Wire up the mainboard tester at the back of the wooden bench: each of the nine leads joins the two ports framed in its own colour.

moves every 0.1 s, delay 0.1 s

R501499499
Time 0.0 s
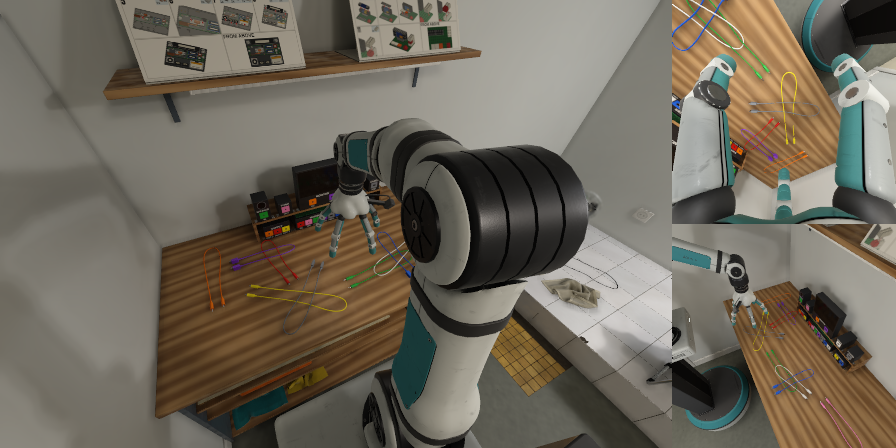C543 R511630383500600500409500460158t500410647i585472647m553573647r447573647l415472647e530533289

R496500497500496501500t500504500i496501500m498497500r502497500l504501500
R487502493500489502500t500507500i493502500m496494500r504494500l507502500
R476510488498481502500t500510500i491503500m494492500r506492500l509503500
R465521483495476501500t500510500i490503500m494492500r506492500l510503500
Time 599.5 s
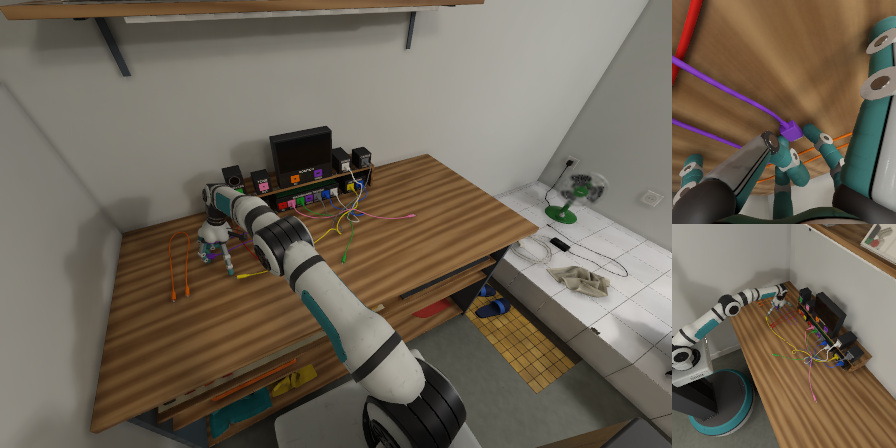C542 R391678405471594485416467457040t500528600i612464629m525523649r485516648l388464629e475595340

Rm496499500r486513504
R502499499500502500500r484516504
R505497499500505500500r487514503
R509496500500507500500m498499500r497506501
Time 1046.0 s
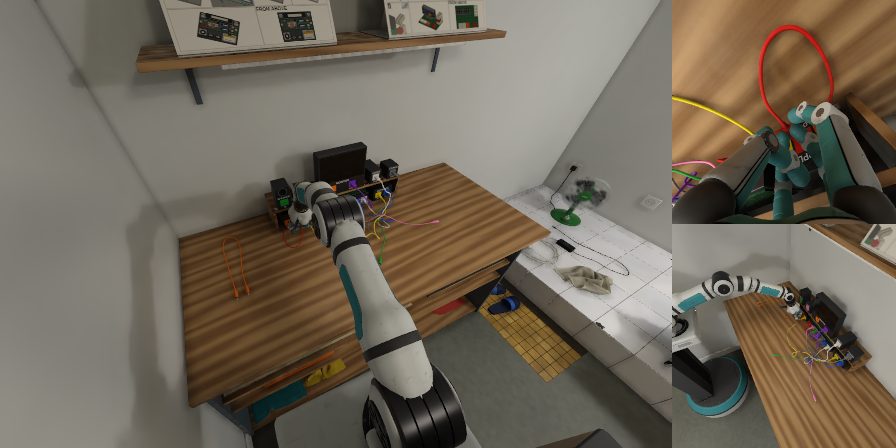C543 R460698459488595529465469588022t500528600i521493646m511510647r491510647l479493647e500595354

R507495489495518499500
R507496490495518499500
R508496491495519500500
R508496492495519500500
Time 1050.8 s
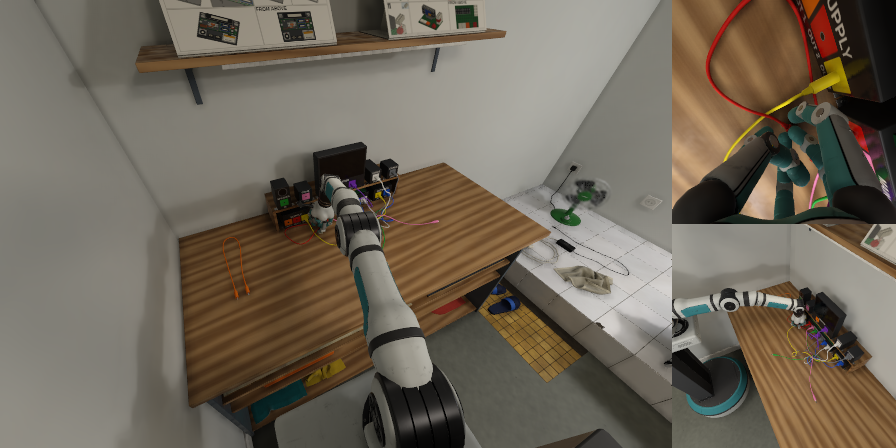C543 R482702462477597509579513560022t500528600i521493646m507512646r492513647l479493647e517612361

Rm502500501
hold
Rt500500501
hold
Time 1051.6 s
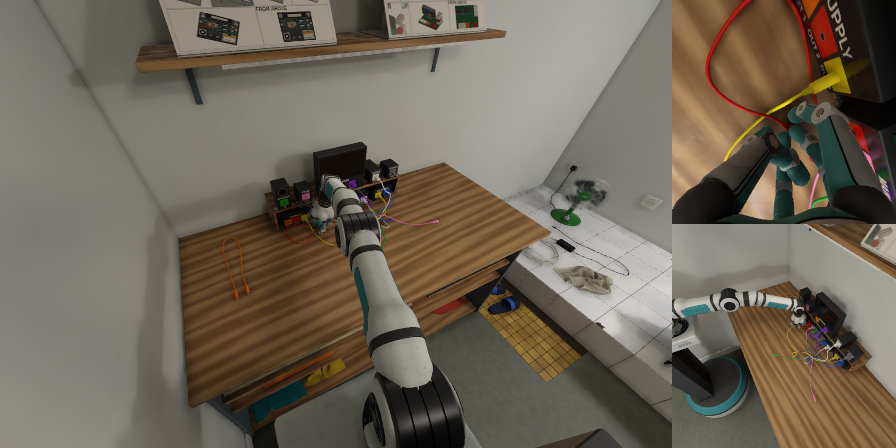C543 R482702462477597509579513560022t500528600i521493646m509512646r492512647l479493647e517612361

Rm503504500r497504500
Rm503504500r497504500
Rt500500501m503504500r497504500
Rm503504500r497504500
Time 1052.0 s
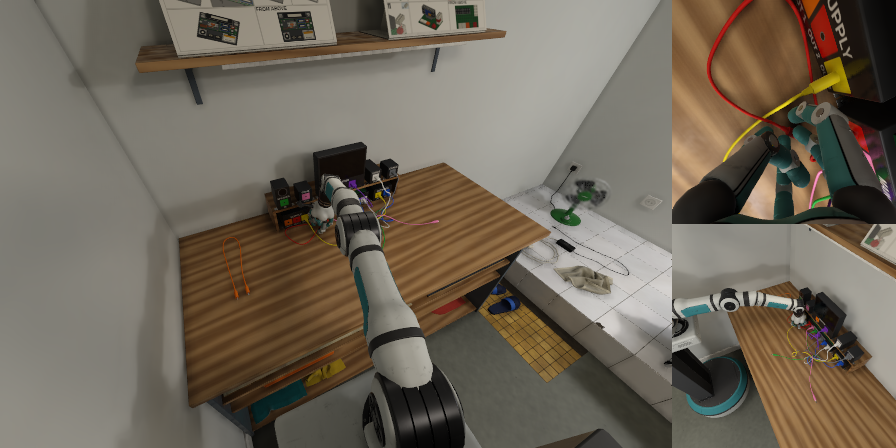C543 R482702462477597509579513560029t500528599i521493646m512515646r489516647l479493647e517612361

Rm503505500r497504500
Rm503505500r497504500
Rr497504500
hold
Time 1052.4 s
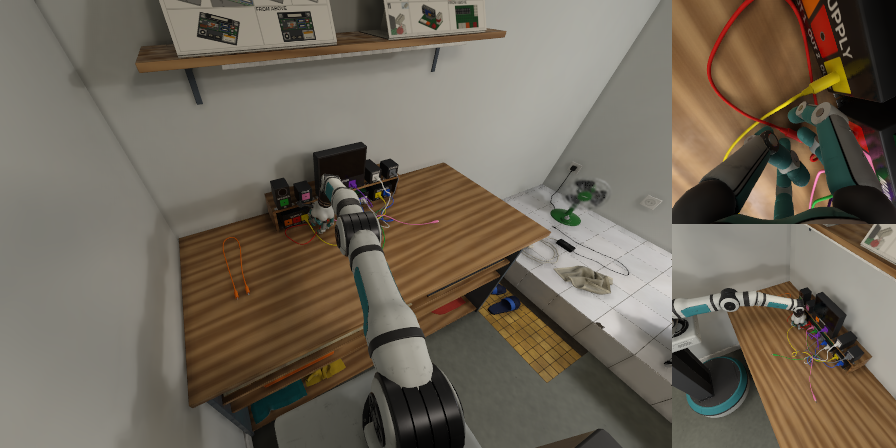C543 R482702462477597509579513560038t500528600i521493646m516521646r485521647l479493647e517612361

hold
hold
R501499499501495495500
R501499498502489490500
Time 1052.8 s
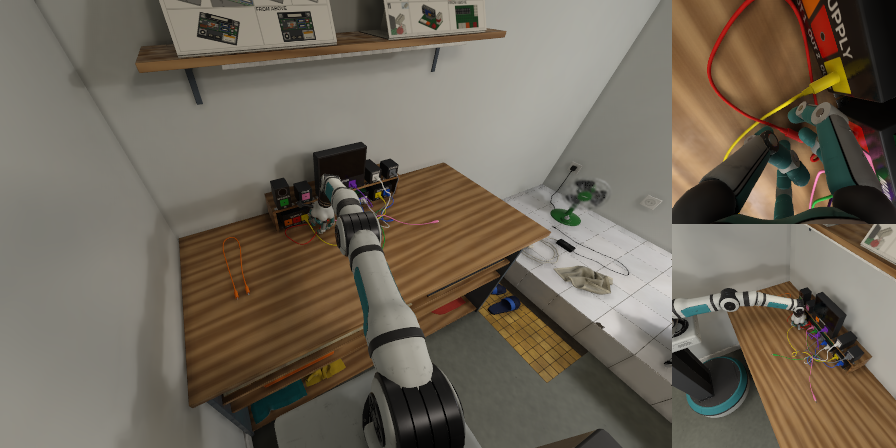C543 R482702462477597509579513560040t500528600i521493646m516522646r483523647l479493647e517612361

R500500498503486489500
R502501498503486489500
R502501498503486488500
R501501497503486488500
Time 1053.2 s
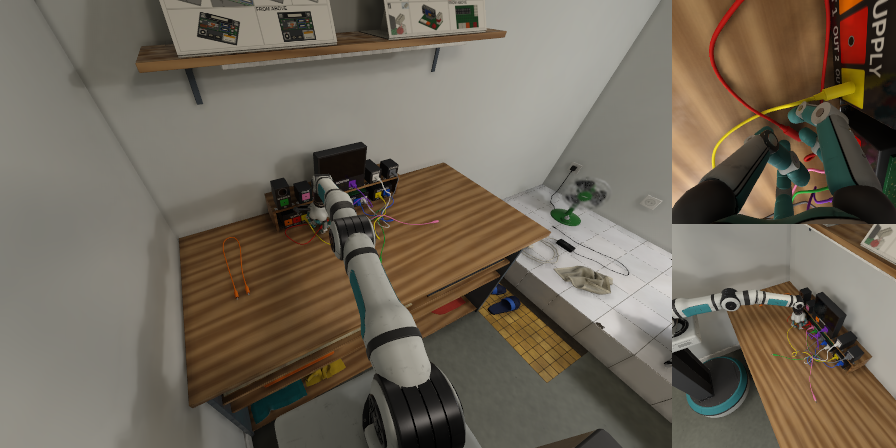C543 R480703463490599510568500574041t500528600i521493646m517523647r483523647l479493647e509615361

R501502497503486489500
R501502497503488490500
R501502498502492493500
R501502498
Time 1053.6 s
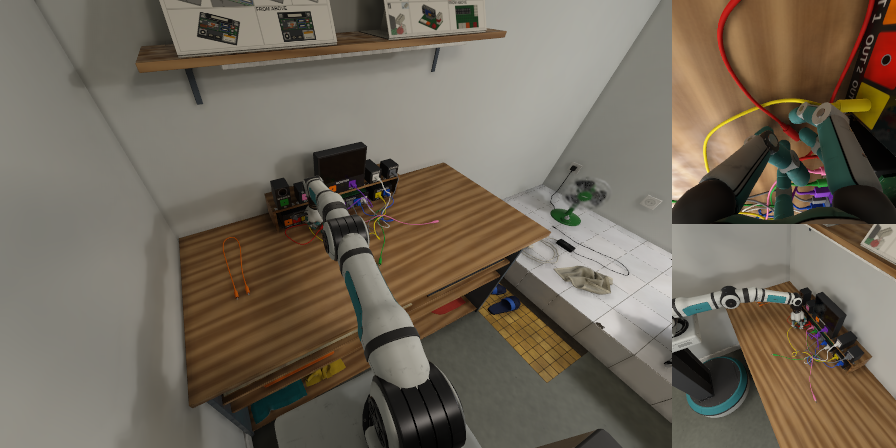C543 R484704462505599514549485586041t500528600i522494646m517523647r483523647l479493647e510614359

hold
hold
R500500499
hold
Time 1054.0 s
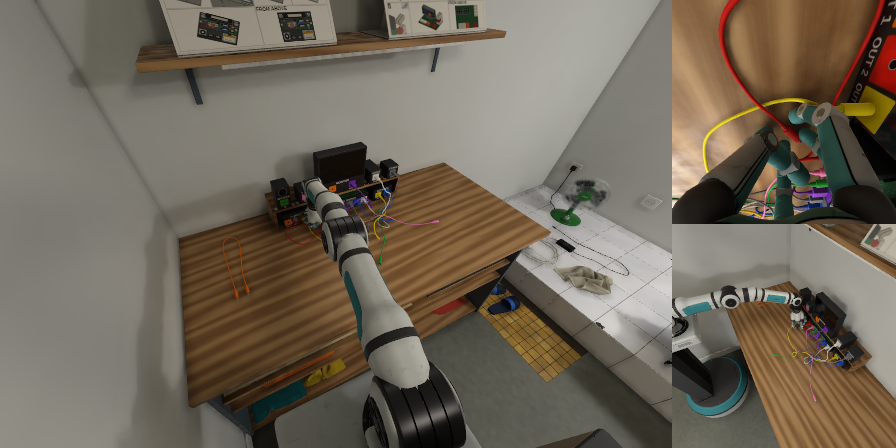C543 R484704462506599514547485587041t500528600i521494646m517523647r483523647l479493647e509613359

hold
Rl500499499
Rm497496501r503496501
hold
hold
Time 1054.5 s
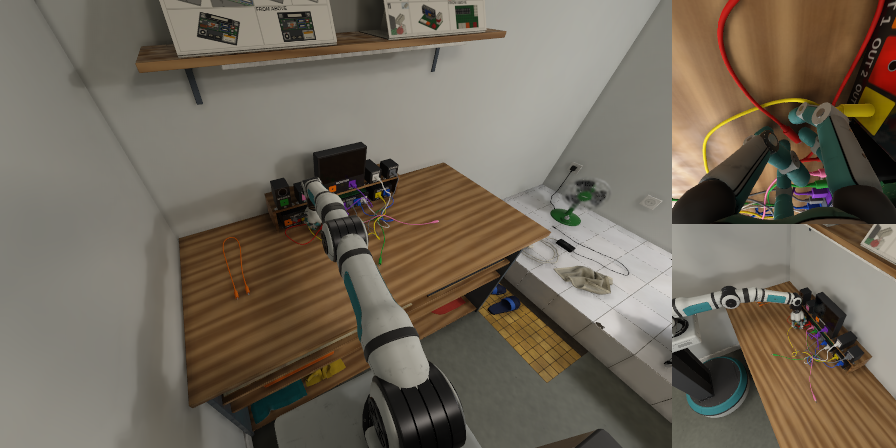C543 R480705463506599514548485586039t500528600i521494646m516521647r484522647l479493646e505614360

Rm497496500r503496500
Rm497496500r503496500
Rm497496500r503496500
Rm497496500r503496500
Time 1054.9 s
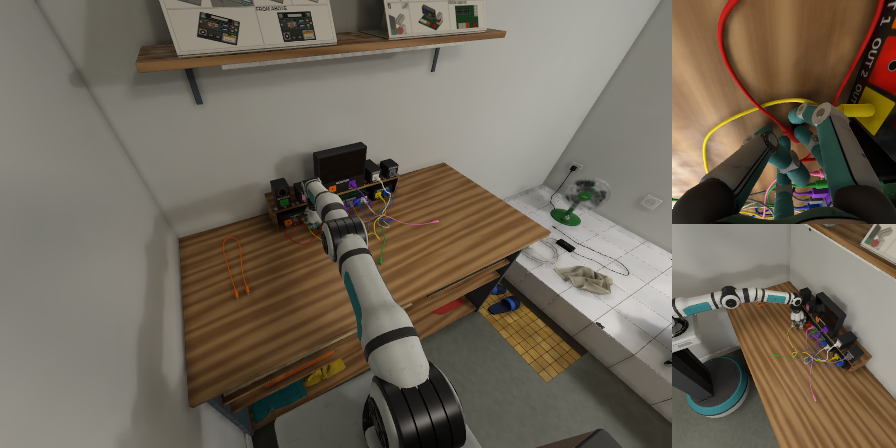C543 R480705463506599514548485586031t500528600i521494646m513517648r487517648l479493646e505614360

Rm496495499r504495499
Rr504494498
Rm495494498r505494498
Rm493495497r506494497
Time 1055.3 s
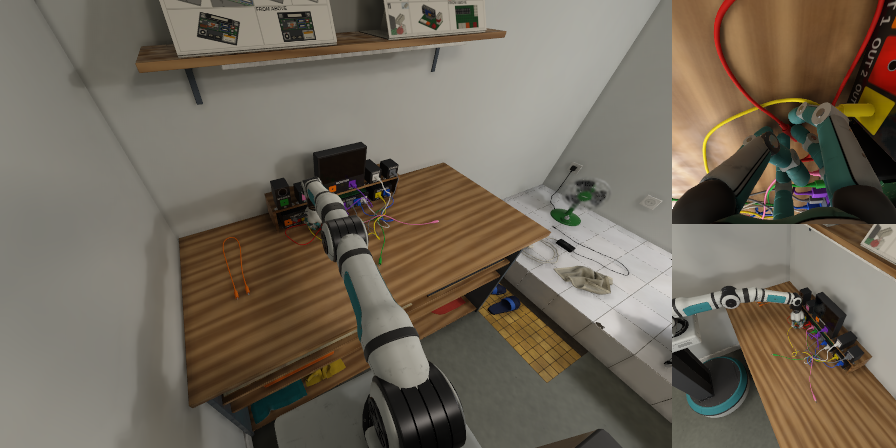C543 R484705462506599514547485587025t500528600i521494646m511512648r489513648l479493646e509614359

Rt500500499m492495496r508495496
Rm491497495r509496495
Rm490500496r510499496
R501498498t500500501m491501497
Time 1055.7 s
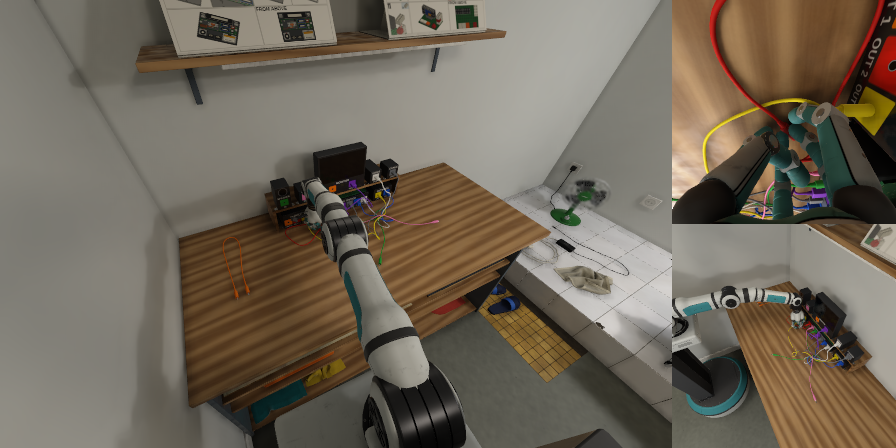C543 R480705463506599514548485586021t500528599i521494646m510509646r490509647l479493646e505614360

hold
R501497499
R501497499
R501495499
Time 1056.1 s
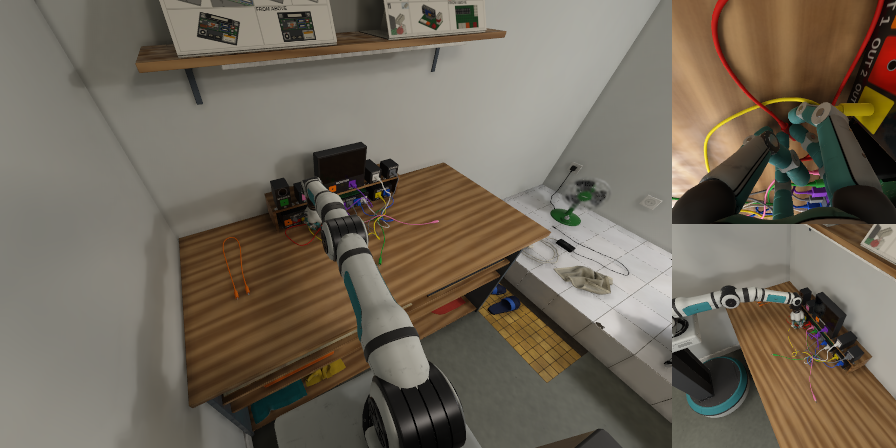C543 R480705462506599514548485586022t500528600i521493646m510510647r490510647l479493646e505614359

R500494498
R500493497499500502500
R499493495497500504500
R498492492497500505500
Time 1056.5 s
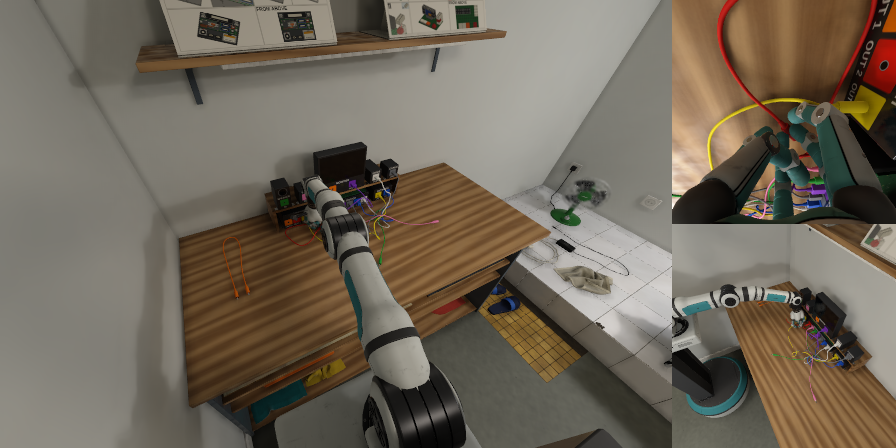C543 R480703462504599513548487587022t500528600i521493646m510510647r490510647l479493646e505612359

R496493489497500505500
R496494487497501505500
R495496487497501504500
R496497489498500502500
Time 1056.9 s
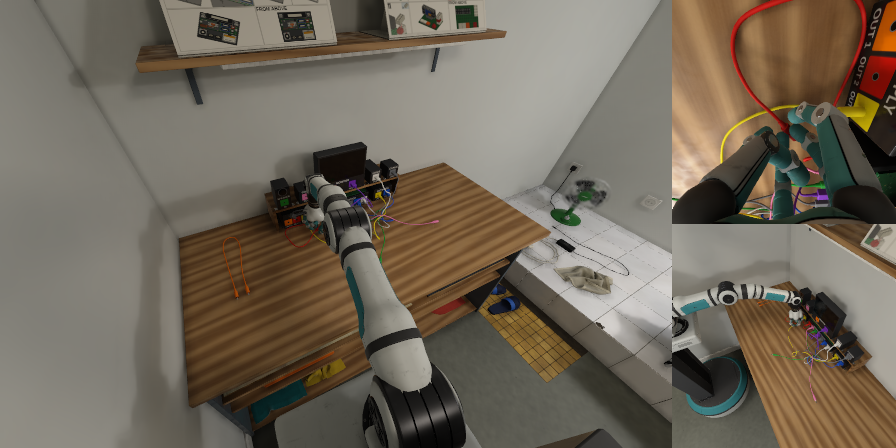C543 R478700457497600508549494587022t500528600i521493646m510510647r490510647l479493646e506606359

R496498491
R498499494
R500499497
hold
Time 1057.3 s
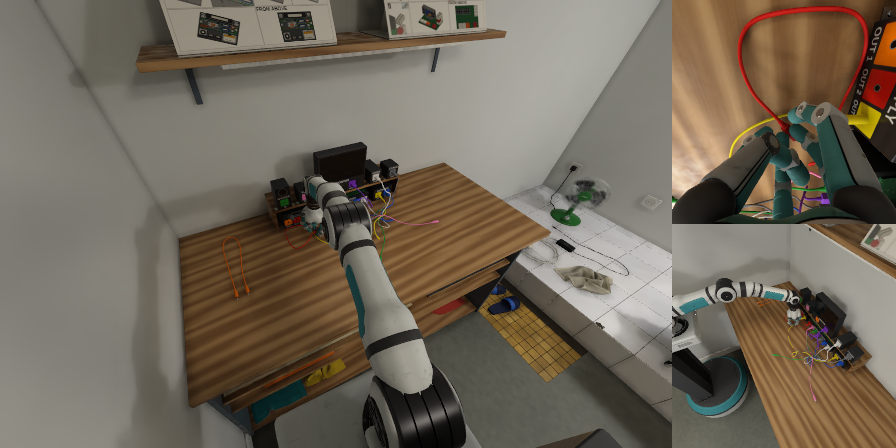C543 R476700454496600507549496587022t500528600i521493646m510510647r490510647l479493646e506602358

hold
hold
hold
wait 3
Rt500500499i505499500m496502500r503503500l495499500
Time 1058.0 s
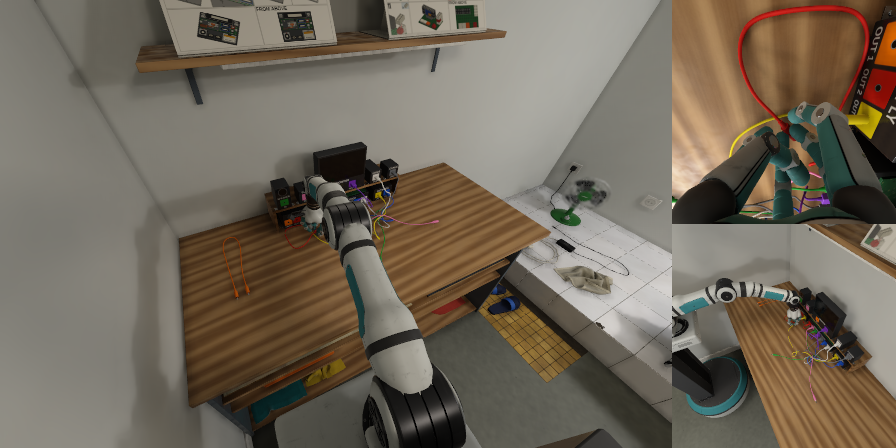C543 R476700454496600507549496587022t500528600i521493646m510510647r490510647l479493646e506602358

Ri508498502m494503499r504504499l491498502
Ri511497504m493504500r506505500l489497504
Ri511497503m492502498r508503498l489497503
Ri511496503m491499497r510499497l489496503
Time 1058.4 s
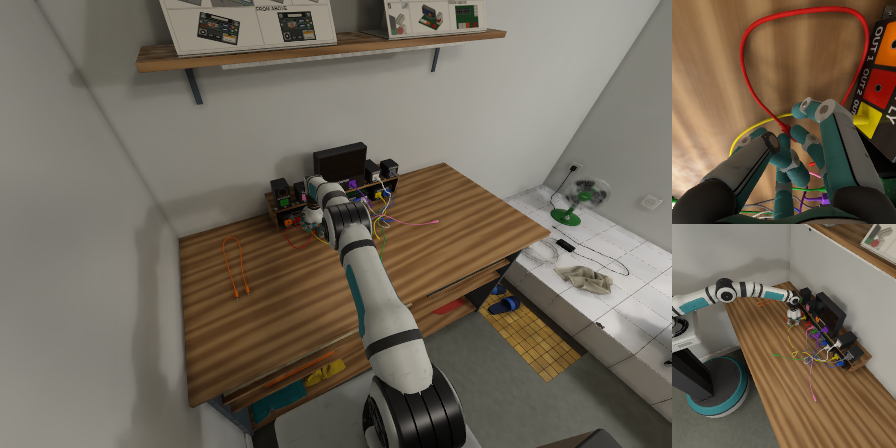C543 R476700454496600507549496587026t500528599i529491649m510514648r489515648l470490649e506602358

Ri511496502m490496495r511496495l489496502
Rt500500501i511496502m489494495l489496502
Ri511496502r510495495l489496502
Ri511496501m489495494r510494495l489496501
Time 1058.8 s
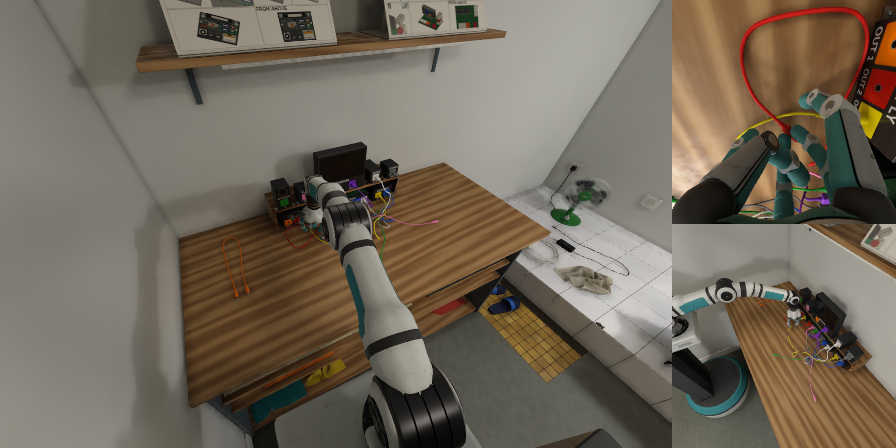C543 R476700454496600507549496587025t500528600i542486651m510513648r490514648l458486651e506602358

Ri511496501m489496495l488496501
Ri512496500m489497495l488497500
hold
Ri504499498r503500499l496499498
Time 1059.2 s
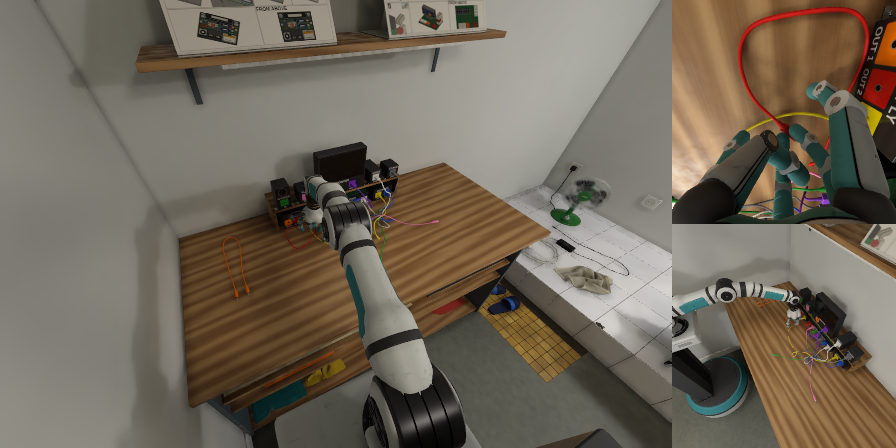C543 R476700454496600507549496587023t500528600i554482653m510511647r490512647l446482653e506602358

Ri512497499r505500499l488496499
Ri512497499r507500499l489496499
Ri512496499r510499498l489496499
Ri511496498r511498497l489496498
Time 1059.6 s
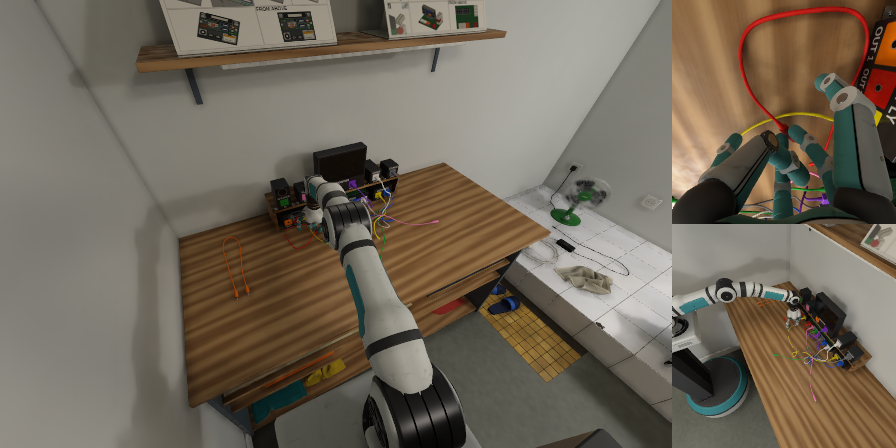C543 R476700454496600507549496587023t500528600i567479652m508511647r488512648l433478651e506602358

Ri511496497m490497495r512496495l489496497
Ri511496497l489496497
Ri511496496l489496496
Ri511496496r511498496l489497496
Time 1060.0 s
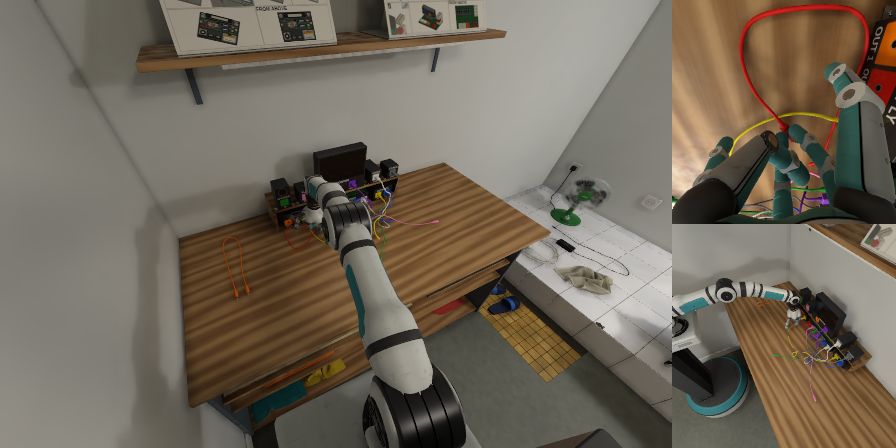C543 R476700454496600507549496587022t500528600i579474649m509511647r489510647l421474649e506602358

Ri511497495m489498495l489497495
hold
hold
Ri507498497l493498497
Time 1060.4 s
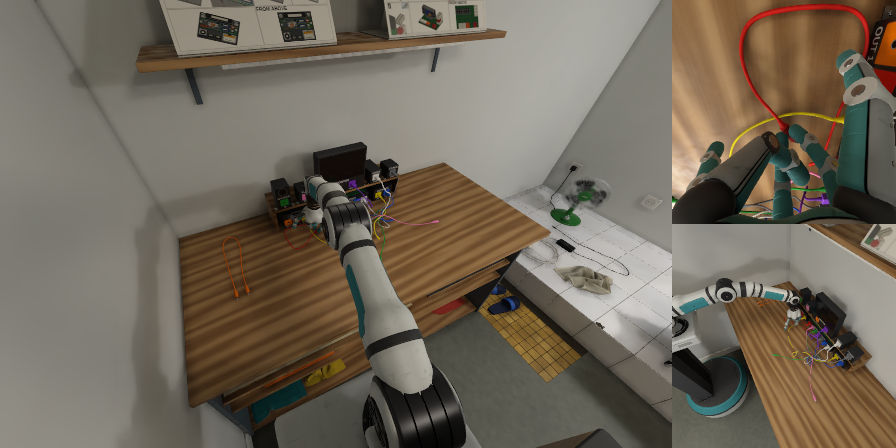C543 R476700454496600507549496587022t500528600i590471644m509511647r489510647l410471644e506602358

Ri510496494l490496494
Ri510496494l490496494
Ri509497493l490497493
Ri509497493l490497493
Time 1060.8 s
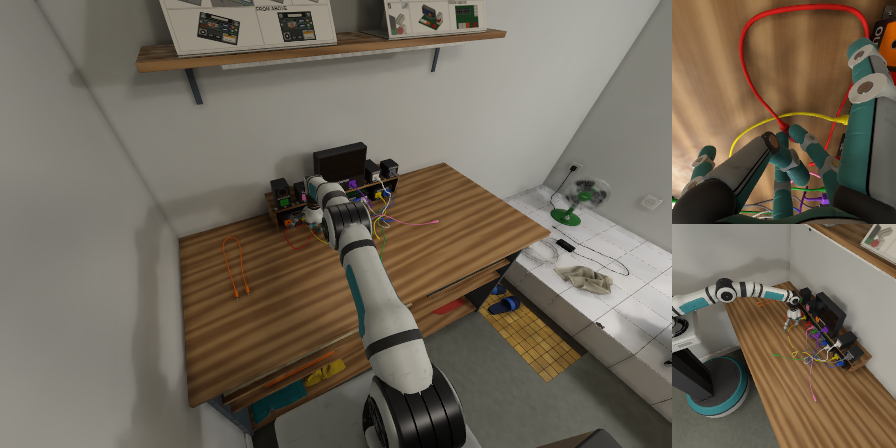C543 R476700454496600507549496587022t500528600i600467638m509511647r489510647l400467638e506602358

Ri509497493l491497493
Ri508497494l492498494
hold
hold
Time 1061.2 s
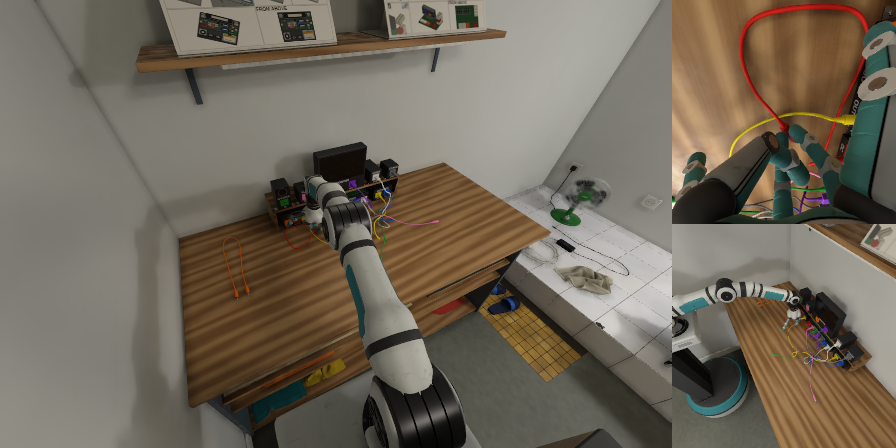C543 R476700454496600507549496587022t500528600i610464631m509511647r489510647l390464631e506602358

R500501499499500501500
R499503499
R500504500498500501500
R500503499498500501500
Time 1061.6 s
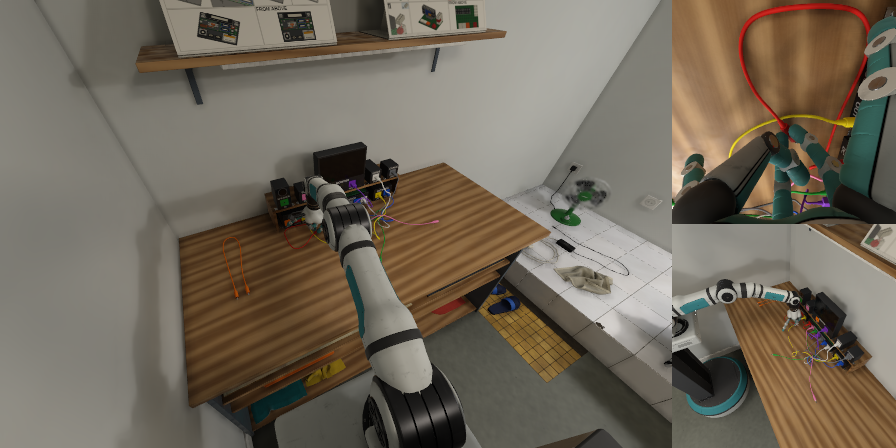C543 R476701454496600506549497587022t500528600i611463630m509511647r489510647l388464630e506604358

R501503499499500501500
R501502499
R501501500
R501501499
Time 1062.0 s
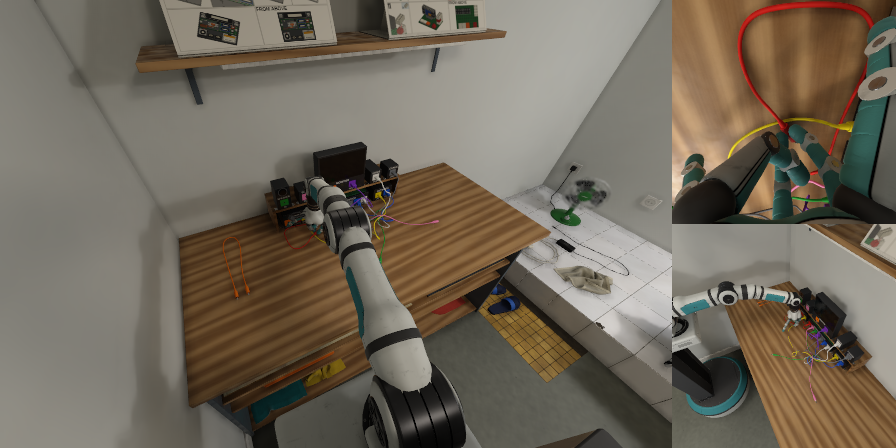C543 R476703454495600504549499587022t500528600i611463630m509511647r489510647l388464630e506607359

R501500499
hold
hold
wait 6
Rm503504500r497504500
